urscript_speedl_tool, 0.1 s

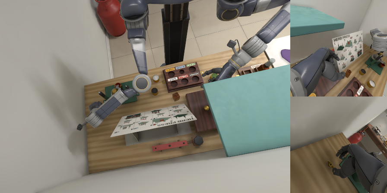R -451 930 218, 0 100 0, -57 0 82, 42, tips 15 18 124, 24 76 125, 6 75 125, -10 41 65, -21 39 60. L 179 729 309, -69 71 15, 21 0 98, 29, tips 16 -16 125, 15 -77 126, 6 -44 74, -10 -40 66, -21 -39 59. Base. Camera 999, -15 94 31, 99 16 0

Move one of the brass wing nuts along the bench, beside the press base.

speedl(in_tool([-0.001, 0.001, 0.061, 0.00, 0.00, 0.04]), a=5) # right
rq_move(148) # right
set_thumb([0.000, 0.010, 0.000]) # right
set_index([0.000, -0.010, 0.005]) # right
set_middle([0.000, 0.000, 0.000]) # right
set_ring([0.000, 0.000, 0.000]) # right
set_little([0.000, 0.000, 0.000]) # right
speedl(in_tool([0.000, 0.000, 0.000, 0.00, 0.00, 0.00]), a=5) # left
rq_move(177) # left
set_thumb([0.000, 0.000, 0.000]) # left
set_index([0.000, 0.000, 0.000]) # left
set_middle([0.000, 0.000, 0.000]) # left
set_ring([0.000, 0.000, 0.000]) # left
set_little([0.000, 0.000, 0.000]) # left
set_base([0.000, 0.000, 0.00])
